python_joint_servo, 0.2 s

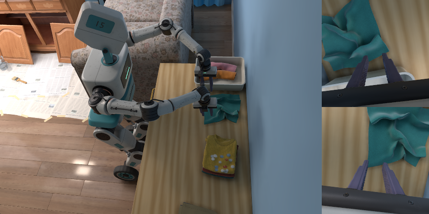R joints 103 17 -117 62 -62 65 -53, 610 -89 91, 10 20 -97, 100 0 10, 38. L joints 103 18 -115 65 -68 68 -55, 602 102 92, 10 -13 -99, -99 10 -12, 38. Torso joints 303. Base. Camera 635 -1081 1493, -18 58 -79, 98 14 -11
right.servo_j([1.797, 0.290, -2.035, 1.076, -1.079, 1.134, -0.927])
right.gripper.move(0.038)
left.servo_j([1.800, 0.308, -2.006, 1.130, -1.179, 1.183, -0.957])
left.gripper.move(0.038)
torso.move(0.303)
base.move(0.000, 0.000, 0.000)

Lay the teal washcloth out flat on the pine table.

right.servo_j([1.766, 0.250, -2.041, 1.018, -1.075, 1.119, -0.943])
left.servo_j([1.773, 0.352, -1.999, 1.170, -1.164, 1.125, -0.889])
